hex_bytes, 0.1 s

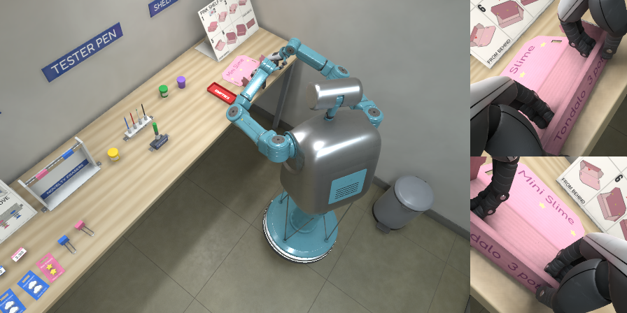R 286 1294 1418, 10 99 -4, -83 10 56, 5, tips 17 48 121, 21 66 124, 4 68 125. L 210 1290 1302, 19 98 -5, 54 -14 -83, 47, tips 15 -17 124, 21 -77 126, 4 -80 126. Base. Camera 2143, 5 84 53, 100 -5 0

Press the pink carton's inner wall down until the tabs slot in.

800800800800800800FFF80080080080080080080080080080980078B8B77A5813840800800800800800800800800800800800800
